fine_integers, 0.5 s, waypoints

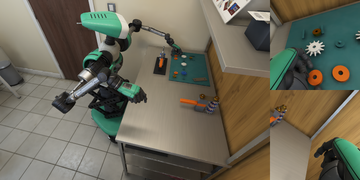R 414 -405 252, 31 1 -95, 95 0 31, 39, tips 15 10 125, 16 84 126, 7 44 74, -10 40 66, -21 39 59. L 567 494 7, 10 -31 -94, -95 -31 0, 26, tips 17 -18 106, 16 -76 108, 6 -44 74, -10 -40 66, -22 -39 60. Base. Camera 542 -860 815, -21 67 -71, 96 30 -1
41375,-40462,25248,20532,20584,3367,3932,1499,964,12452,1555,8413,12567,653,4378,7382,-985,3984,6597,-2124,3937,5920,56745,49426,652,23617,-17125,4034,2647,1651,-1833,10647,1621,-7598,10765,606,-4361,7445,-984,-4031,6636,-2153,-3881,6001,0,0,0

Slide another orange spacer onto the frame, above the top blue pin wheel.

41350,-40436,25323,20528,20580,3372,3951,1504,965,12456,1558,8431,12567,654,4379,7393,-989,3989,6563,-2101,3928,5923,56755,49349,406,23621,-17127,4055,1912,1654,-2334,10635,1625,-7092,10750,606,-4375,7429,-939,-4031,6570,-2131,-3873,5998,-2,-1,-4
